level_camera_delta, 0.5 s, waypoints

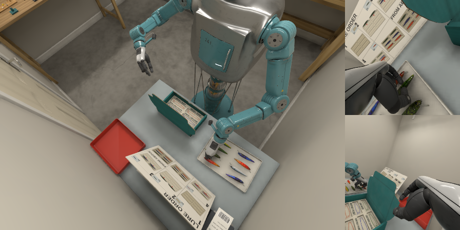R -207 751 602, 35 80 -49, -24 -43 -87, 13, tips 15 26 125, 15 67 126, 6 43 75. L 123 992 186, 13 99 -10, 61 0 80, 4, tips 18 -33 106, 18 -60 107, 6 -45 65. Base. Camera 1005, -10 91 40, 99 11 0

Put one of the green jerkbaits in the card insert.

R602521433493444520500t500501500i500500499m500500500 L497443546502536492496t500497499i500502499m500500500
